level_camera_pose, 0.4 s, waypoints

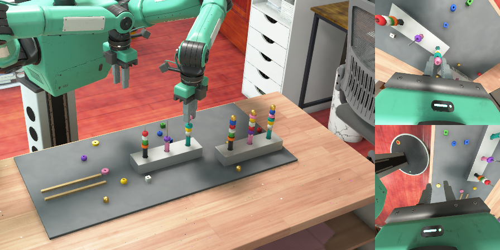R -175 827 1510, 1 100 0, 71 0 -71, 31. L 42 882 1410, -1 100 0, 59 0 81, 19. Camera 1035, 2 54 84, 100 -4 0
R456707628501600500571500429031 L510721602499600500559500581019

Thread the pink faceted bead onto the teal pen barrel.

R456707628501600500570500429031 L510725602499600500559501581034
